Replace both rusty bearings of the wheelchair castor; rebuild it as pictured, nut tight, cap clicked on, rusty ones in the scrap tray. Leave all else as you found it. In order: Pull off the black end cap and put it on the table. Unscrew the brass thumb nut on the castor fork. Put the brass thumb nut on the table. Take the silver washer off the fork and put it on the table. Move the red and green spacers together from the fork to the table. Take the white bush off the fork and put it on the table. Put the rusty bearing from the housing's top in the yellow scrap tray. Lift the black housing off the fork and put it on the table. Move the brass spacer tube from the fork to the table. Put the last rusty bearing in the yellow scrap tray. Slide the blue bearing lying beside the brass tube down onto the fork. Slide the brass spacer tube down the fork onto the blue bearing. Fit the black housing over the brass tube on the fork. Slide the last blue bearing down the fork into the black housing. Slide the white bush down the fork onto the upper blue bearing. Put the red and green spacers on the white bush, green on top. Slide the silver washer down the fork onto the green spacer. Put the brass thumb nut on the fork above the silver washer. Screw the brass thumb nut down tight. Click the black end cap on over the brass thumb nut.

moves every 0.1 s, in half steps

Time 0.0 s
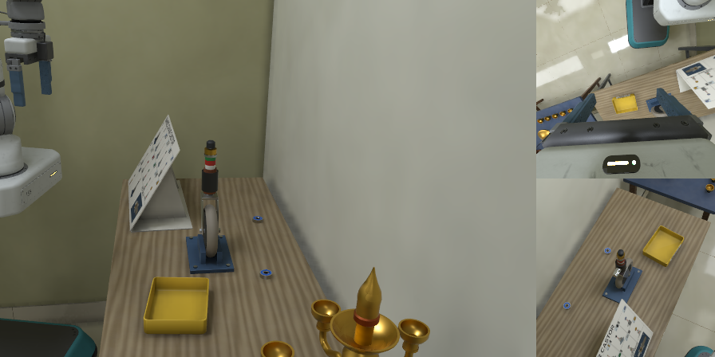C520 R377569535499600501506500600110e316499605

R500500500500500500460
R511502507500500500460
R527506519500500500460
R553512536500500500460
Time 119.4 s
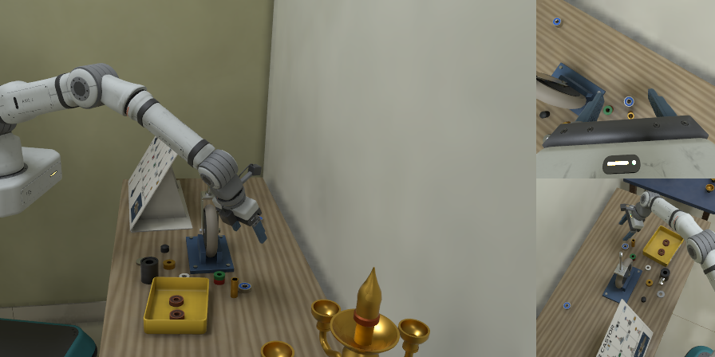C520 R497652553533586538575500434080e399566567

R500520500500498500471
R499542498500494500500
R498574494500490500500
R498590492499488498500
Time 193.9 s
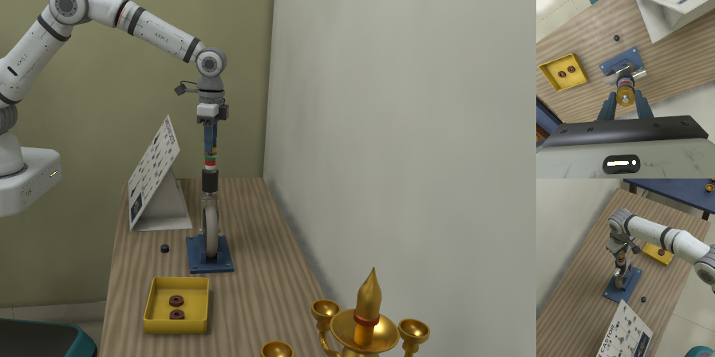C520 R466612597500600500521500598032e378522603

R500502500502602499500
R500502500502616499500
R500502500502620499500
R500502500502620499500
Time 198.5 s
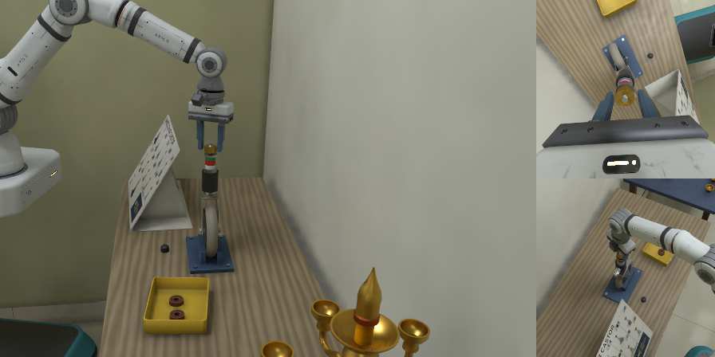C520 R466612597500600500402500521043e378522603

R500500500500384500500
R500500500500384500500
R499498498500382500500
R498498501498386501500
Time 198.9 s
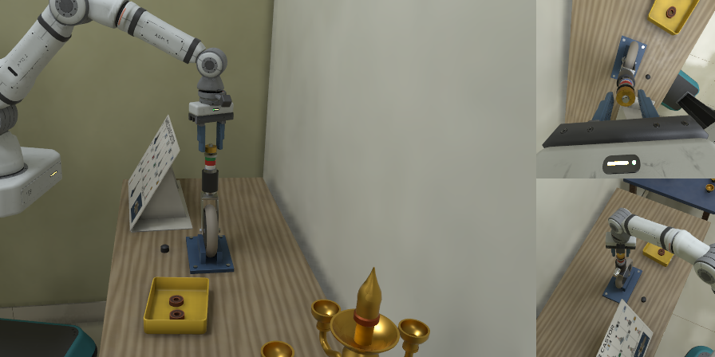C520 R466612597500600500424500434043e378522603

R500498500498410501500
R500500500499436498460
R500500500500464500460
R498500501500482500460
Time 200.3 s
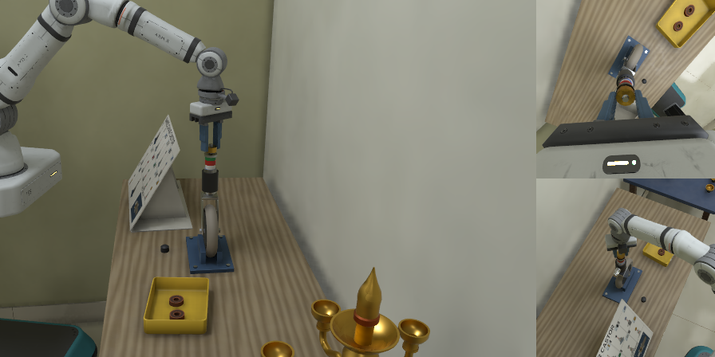C520 R466612597500600500426500433033e378522603

R500500500502618499500
R500500500502618499500
R499500498502618499500
R499500498500616500500
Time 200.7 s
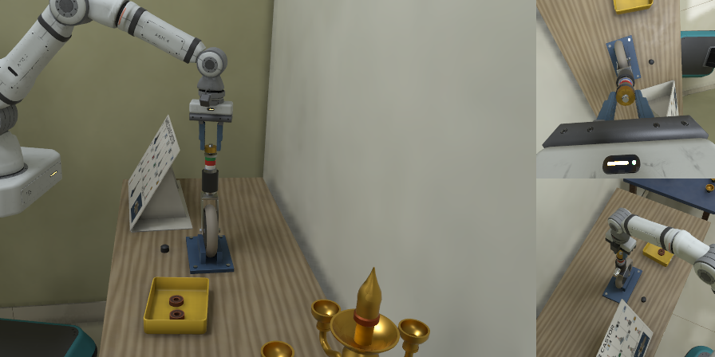C520 R466612597500600500400500509033e378522603

R499500498500616500500
R499500498500616500500
R497500499500618500500
R497500499500618500500
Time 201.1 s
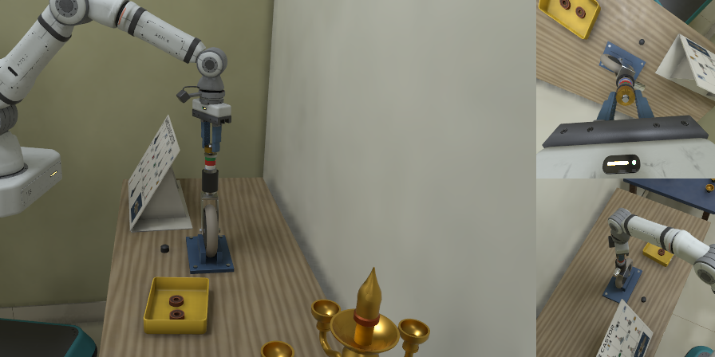C520 R466612597500600500431500572033e378522603

R497500499502618499500
R498500501502616499500
R498500501502616499500
R498500501503618501500
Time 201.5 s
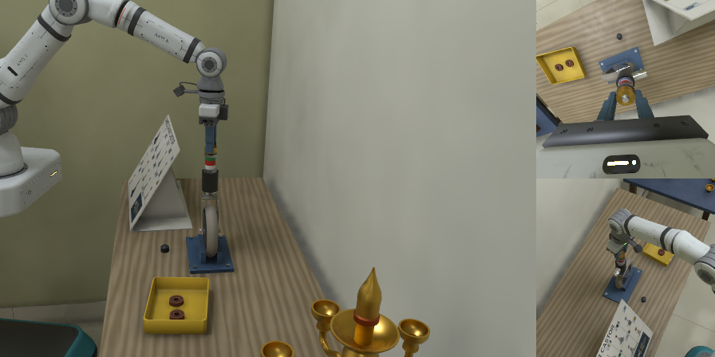C520 R466612597501600500506500600033e378522603

R498500501503618501500
R498500501502618499500
R498500501502616499500
R498500501502616499500
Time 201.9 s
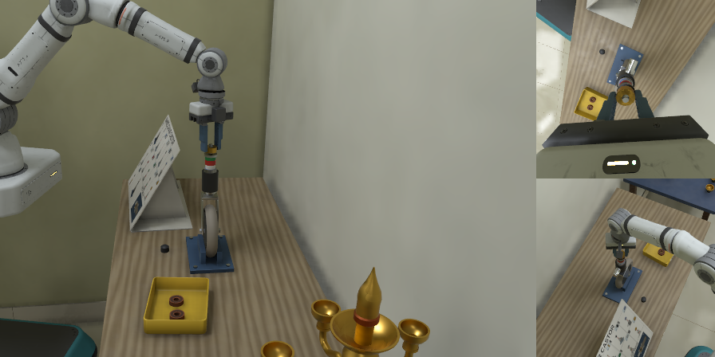C520 R466612596500600499583501555033e378522603

R499500503502618499500
R499500503502618499500
R499500503501616497500
R499500503501616497500
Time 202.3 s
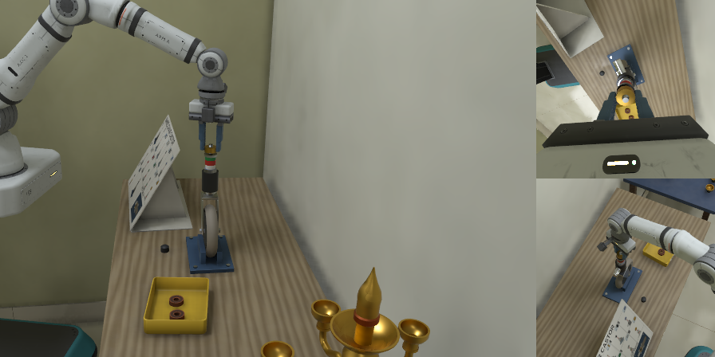C520 R466612596499600499599501486033e378523603

R499500503502618499500
R501500502502618499500
R501500502502612499500
R501500502502590499500
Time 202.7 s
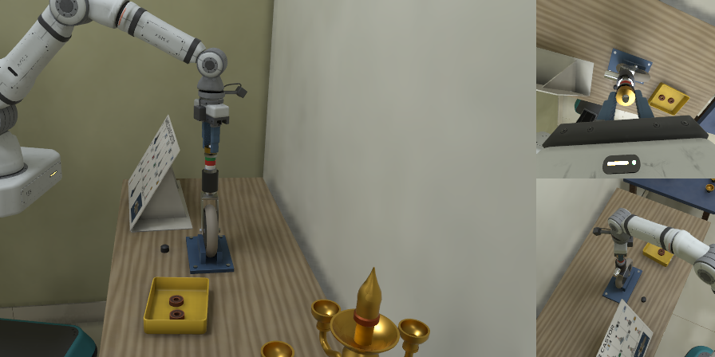C520 R466612596499600500558500418033e378523603

R501500502502566499510
R500500500500538500500
R500500500500518500500
hold
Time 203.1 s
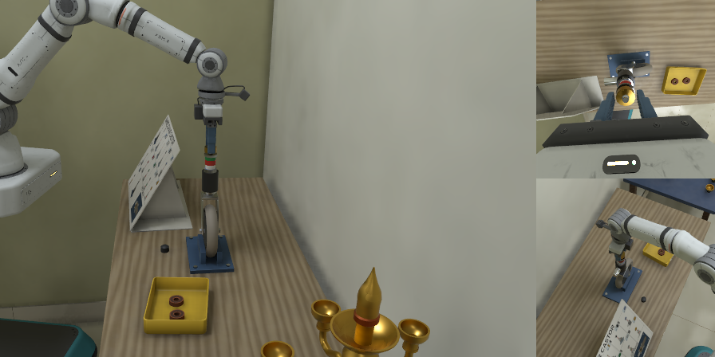C520 R466612597499600499520500402040e378522603

R500500500
hold
hold
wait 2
R500500500500478500500
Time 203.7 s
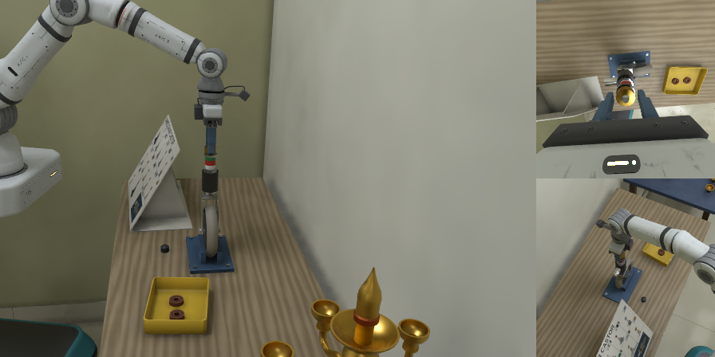C520 R466612597500600500520500402043e378523603

R500500500500452500500
R500500500500420500500
R498500501500398500500
R498498501500386500500
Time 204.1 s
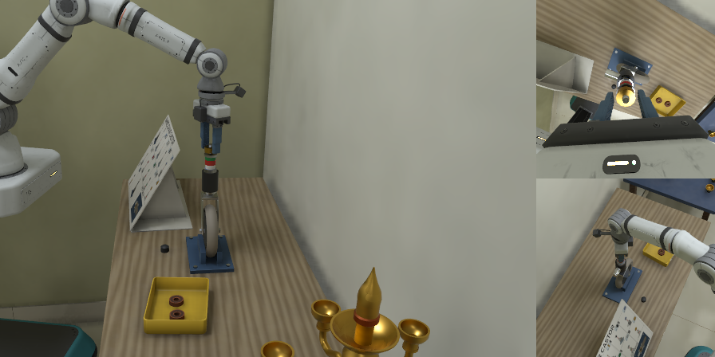C520 R466612597500600500564500423043e378523603

R500498500500382500500
R500498500499382498500
R500500500499384498500
R500500500498384501500
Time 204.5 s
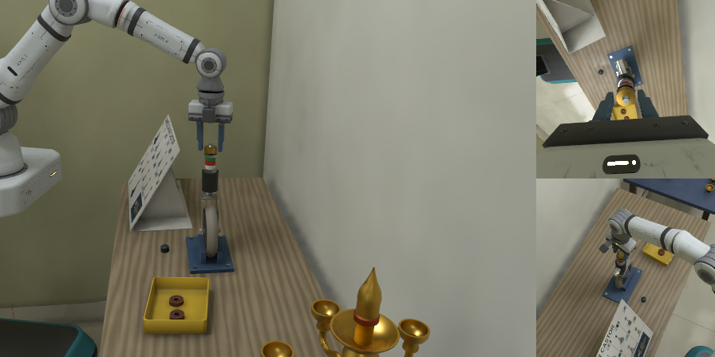C520 R466612597500600500600500505043e378522603

R500500500498382501500
R500500500498382501500
R498500501500384500500
R500498500500384500500
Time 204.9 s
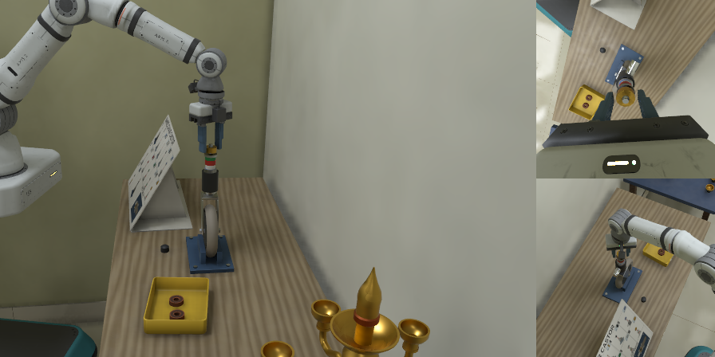C520 R466612597500600500564500576043e378522603

R500500500498384501500
R499500498498382501500
R498500501500382500500
R500498500500384500500
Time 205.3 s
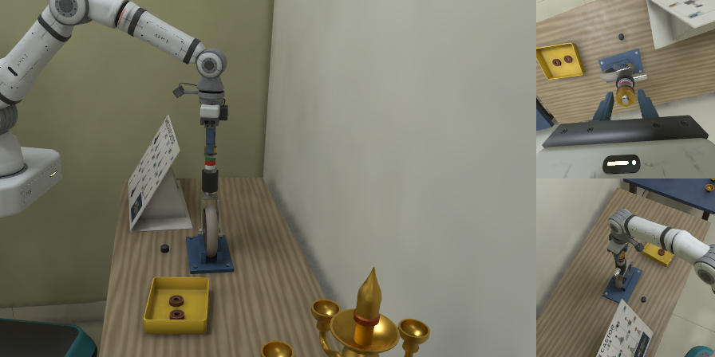C520 R466612597500600500487500599043e378522603

R500500500498384501500
R500500500497382499500
R500500500500382500500
R500498500500384500500
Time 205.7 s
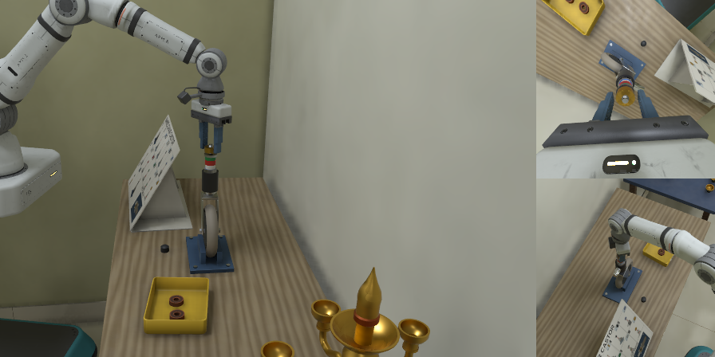C520 R466612597500600500425500566043e378522603

R500500500498384501500
R498500501497382499500
R498500501500382500500
R500498500500384500500
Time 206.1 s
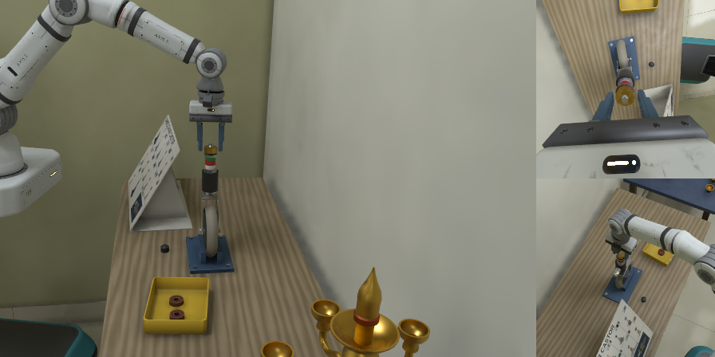C520 R466612597500600500402500480043e378522603

R500500500500384500500
R500500500497382499500
R499500498497386499500
R500498500500410500500
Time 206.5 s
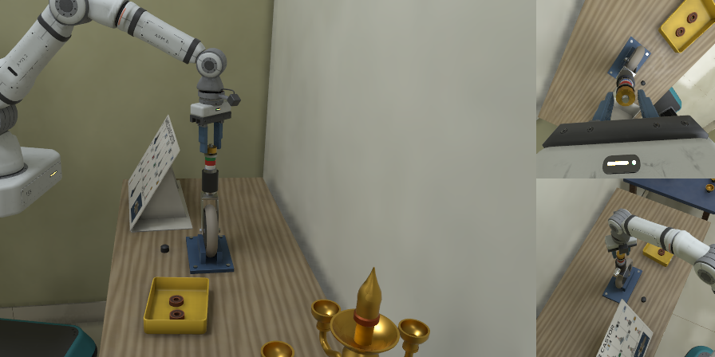C520 R466612597500600500439500421043e378522603

R500500500500436500460
R500500500500464500460
R498500501500482500460
R498498501500494500460
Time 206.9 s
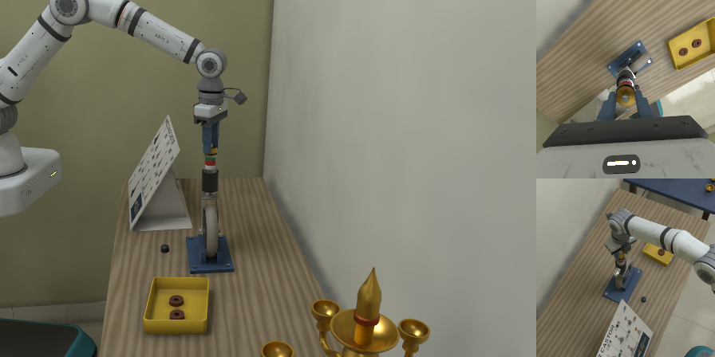C520 R466612597500600500467500406033e378522603

hold
hold
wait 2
R500500500500524500500
R500500500500550500500
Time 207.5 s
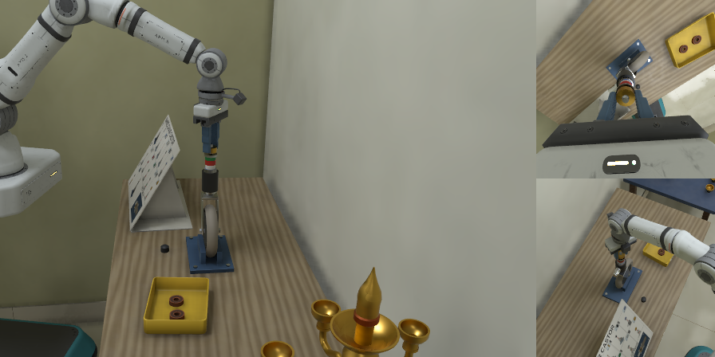C520 R466612597500600500458500409033e378522603

R500500500500580500500
R500500500502602499500
R500500500502614499500
R500500500502616499500
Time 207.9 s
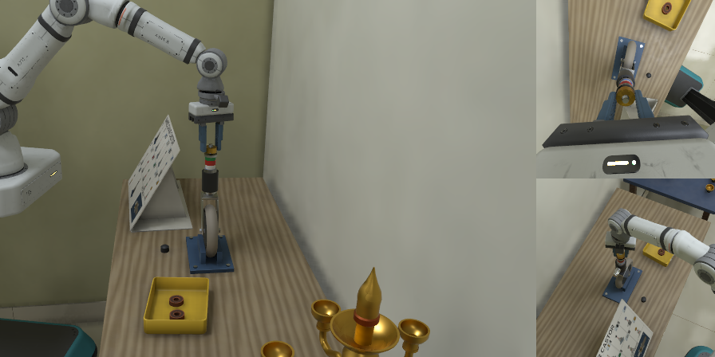C520 R466612597500600500414500450033e378522603

R500500500502616499500
R500500500502618499500
R500500500502618499500
R500500500502618499500
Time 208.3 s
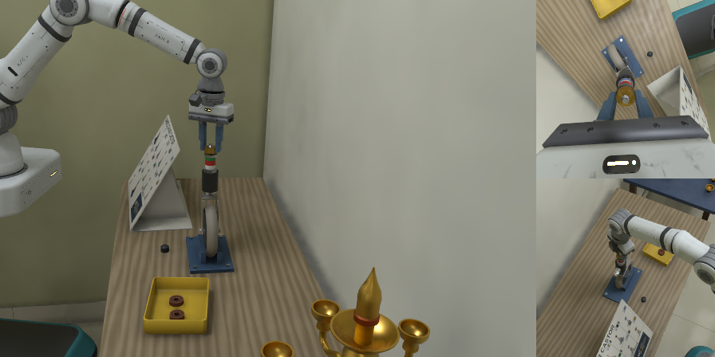C520 R466612597500600500408500539033e378523603

R498500501502618499500
R498500501502618499500
R498500501500616500500
R498500501500616500500
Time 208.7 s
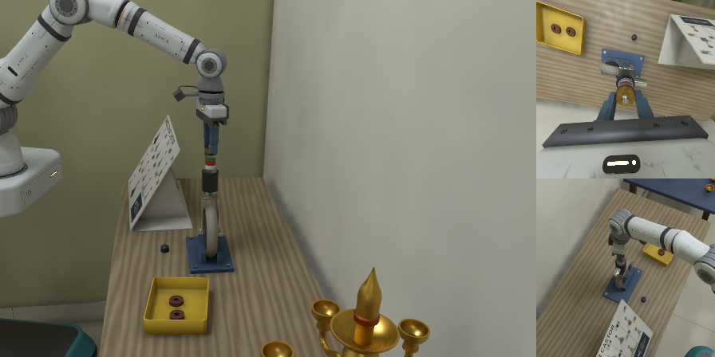C520 R466612597500600500466500594033e378522603

R498500501503616501500
R498500501503618501500
R498500501502618499500
R498500501502618499500
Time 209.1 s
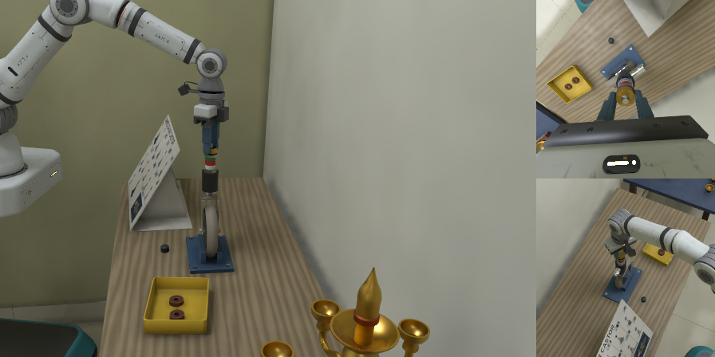C520 R466612597500600499546501589033e378522603

R498500501502616499500
R498500501502616499500
R498500501504618499500
R498500501504618499500
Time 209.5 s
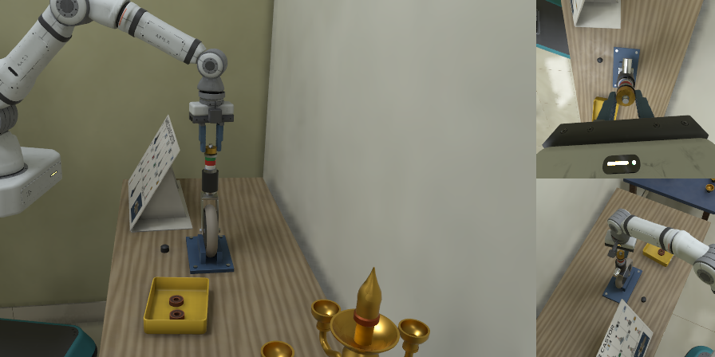C520 R466612596500600500596501527033e378523603

R498500501502618499500
R498500501502616499500
R498500501502616499500
R498500501500618500500
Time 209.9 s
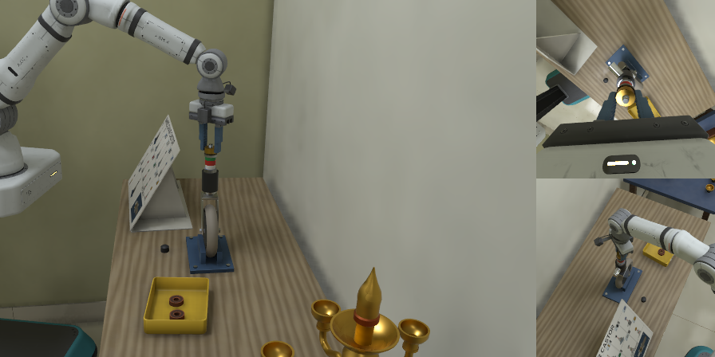C520 R466612597500600500590500457033e378523603

R498500501500618500500
R500500500500614500500
R500500500500592500500
R500500500500564500510
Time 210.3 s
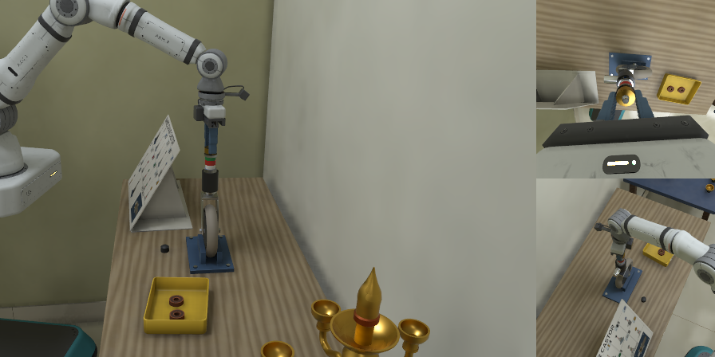C520 R466613597500600500536500407033e379523603

R500500500500536500500
R500500500500518500500
hold
hold
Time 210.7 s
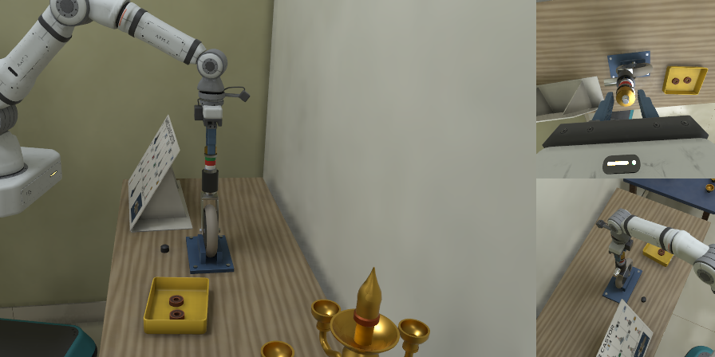C520 R466613597499600500519500402043e379523603

hold
hold
R498498501500478500500
R498498501500452500500
R500498500500420500500
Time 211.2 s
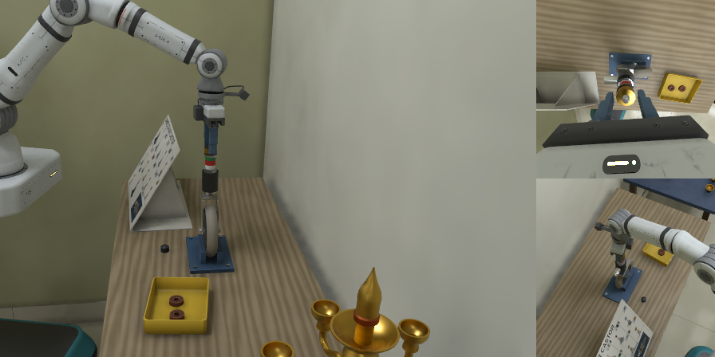C520 R466612597500600500540500408043e378523603

R500500500500398500500
R500500500500386500500
R500500500500382500500
R500500500500382500500
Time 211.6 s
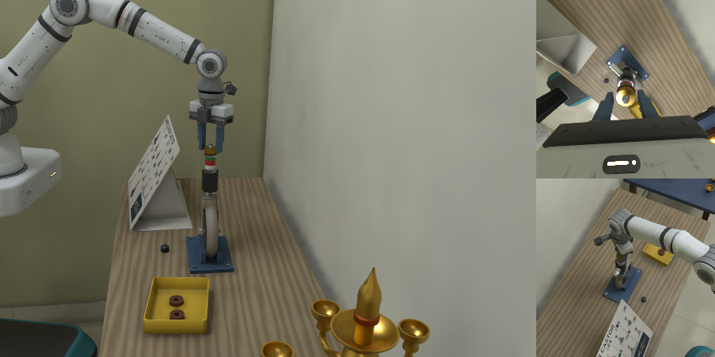C520 R466612597500600500594500465043e378523603

R500500500500382500500
R500500500499384498500
R500498500499384498500
R498498501498384501500
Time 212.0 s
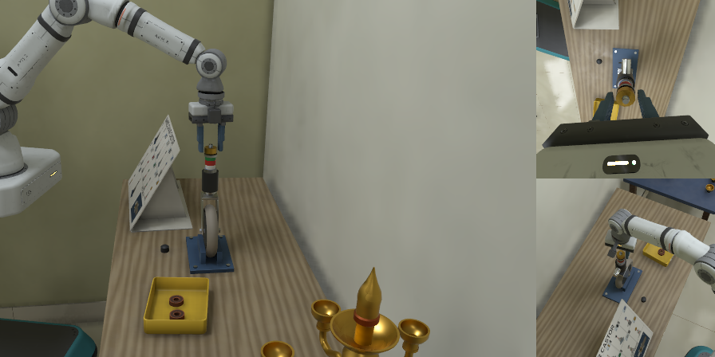C520 R466613597500600500594500535043e378522603

R500500500498382501500
R500500500498382501500
R500500500500384500500
R500498500500384500500
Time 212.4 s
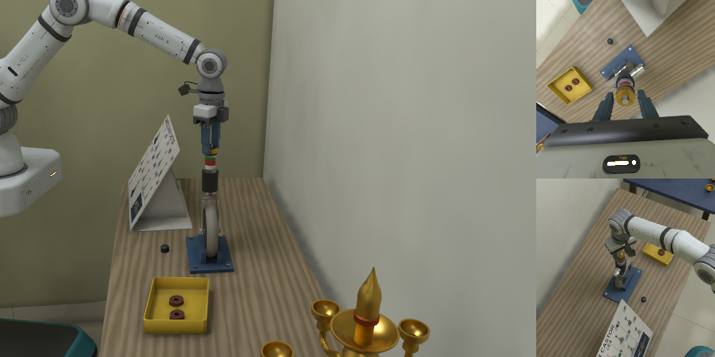C520 R466612597500600500529500596043e378522603

R500500500498382501500
R497500499498382501500
R498500501500384500500
R500500500500384500500
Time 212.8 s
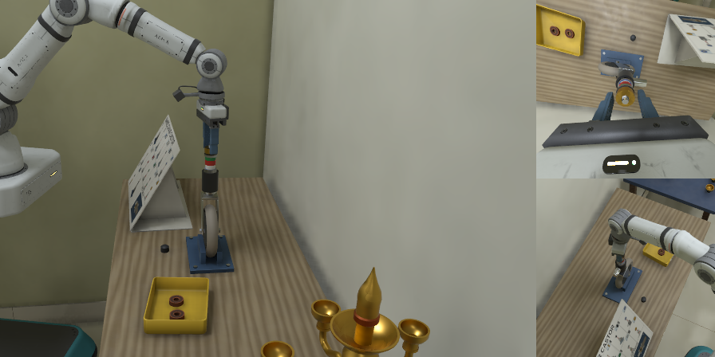C520 R466613597500600500458500591043e378522603

R500500500499382498500
R500500500497382499500
R500498500498384501500
R500498500498384501500
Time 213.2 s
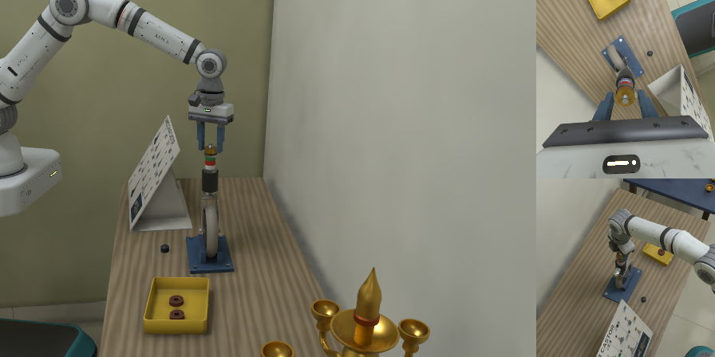C520 R466612597500600500402500521043e378522603

R500500500500384500500
R498500501500382500500
R498500501500382500500
R500500500498382501500
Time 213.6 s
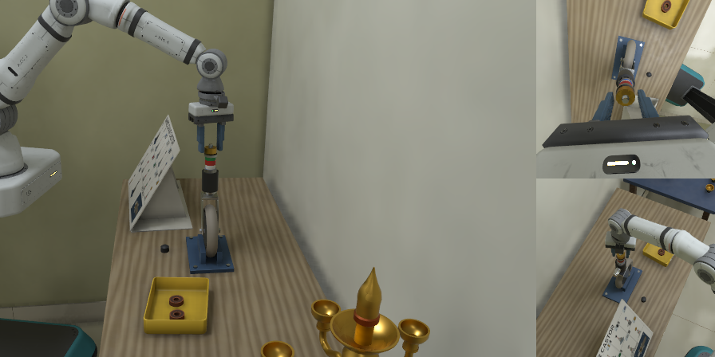C520 R466613597500600500418500443043e378523603

R500500500499388498500
R500498500499410498500
R499498498500436500460
R500498500500462500460
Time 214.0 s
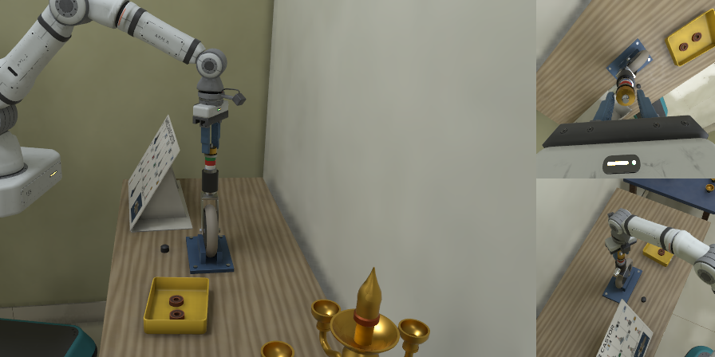C520 R466612597500600500463500407036e378522603

R500500500500482500460
hold
hold
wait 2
R500500500500522500500
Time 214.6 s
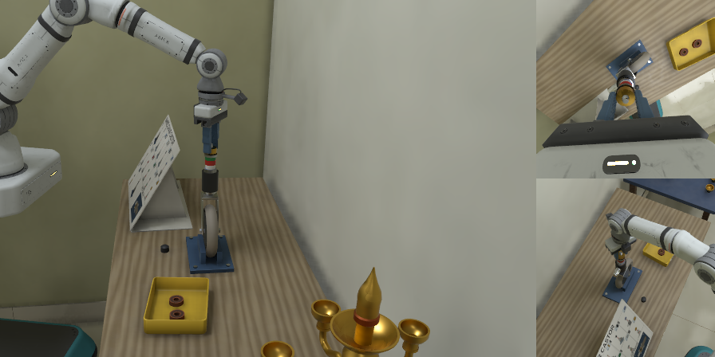C520 R466612597500600500467500406033e378522603

R500500500500550500500
R500500500500580500500
R500500500500602500500
R500500500502614499500
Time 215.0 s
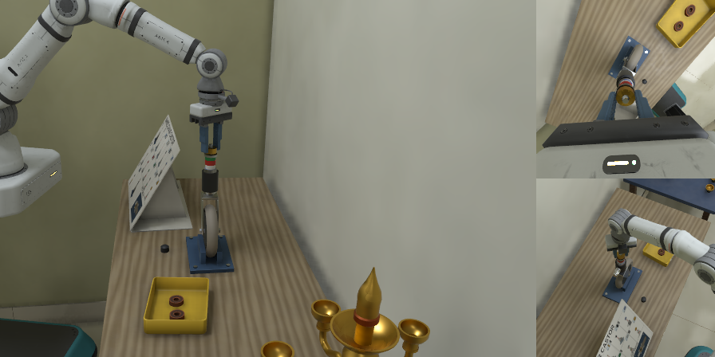C520 R466612597500600500426500433033e378523603

R500500500502618499500
R500500500502618499500
R500500500502616499500
R500500500502616499500
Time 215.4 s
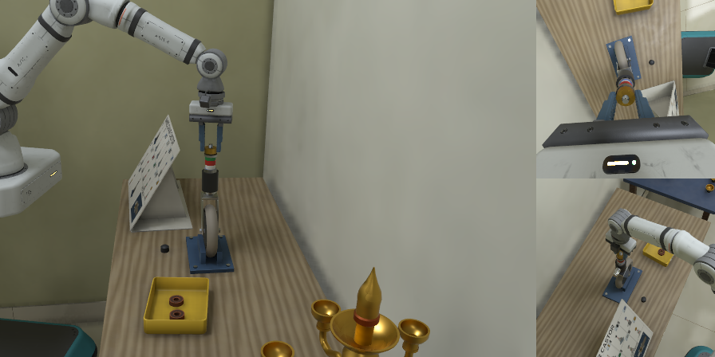C520 R466612597500600500400500509033e378523603

R500500500502618499500
R500500500502618499500
R498500501502618499500
R498500501502616499500
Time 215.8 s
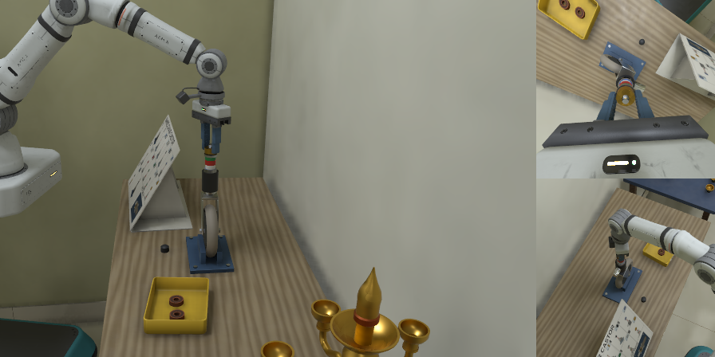C520 R466613597500600500439500579033e378522603

R498500501502616499500
R498500501503618501500
R498500501503618501500
R498500501503616501500
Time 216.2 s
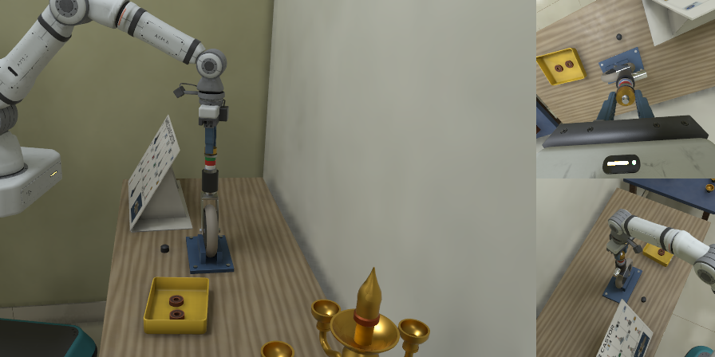C520 R466613597500600499517501599033e378522603

R498500501502616499500
R498500501502618499500
R498500501502618499500
R498500501504618499500
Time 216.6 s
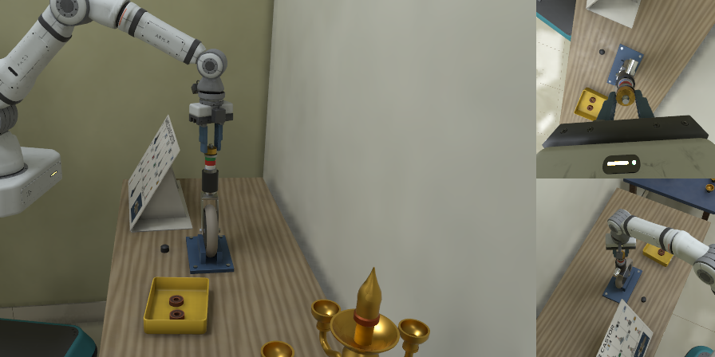C520 R466613597500600499584501555033e378523603

R498500501504616499500
R498500501502616499500
R498500501502618499500
R498500501502618499500
